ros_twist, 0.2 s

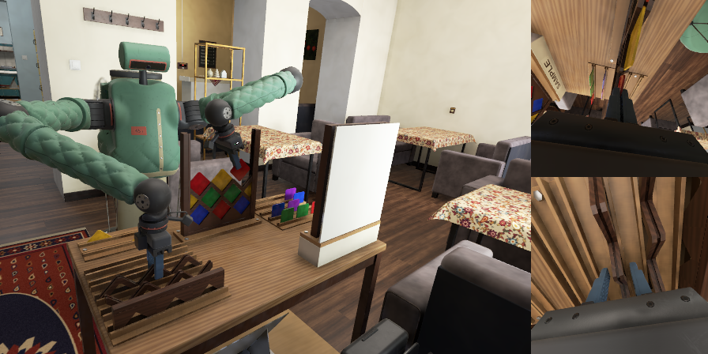R 946 -141 43, 0 0 -100, 99 16 0, 36. L 699 201 234, -7 41 -91, -99 -16 1, 2. Base. Camera 1699 -284 554, -81 50 -31, 50 86 8

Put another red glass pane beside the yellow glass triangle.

right_twist: {linear: {x: -0.003, y: 0.003, z: 0.004}, angular: {x: 0.00, y: 0.00, z: 0.00}}
right_gripper: {position: 0.036}
left_twist: {linear: {x: -0.008, y: 0.032, z: -0.054}, angular: {x: 0.00, y: 0.00, z: 0.00}}
left_gripper: {position: 0.000}
cmd_vel: {linear: {x: 0.000, y: 0.000}, angular: {z: 0.00}}
